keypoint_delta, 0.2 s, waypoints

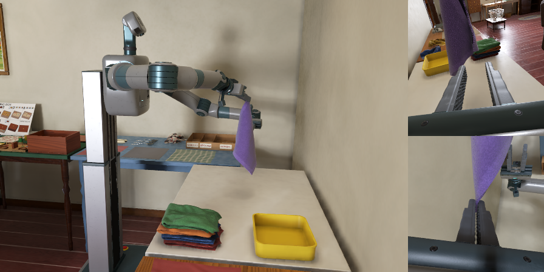R 212 187 1648, 62 38 69, -75 0 67, 4. L 234 398 1853, -33 21 -92, -94 0 34, 35. Base. Camera 1472, 0 22 98, 100 -2 0

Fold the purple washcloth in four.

R499500501505500497498500503 L500500500 B500500500
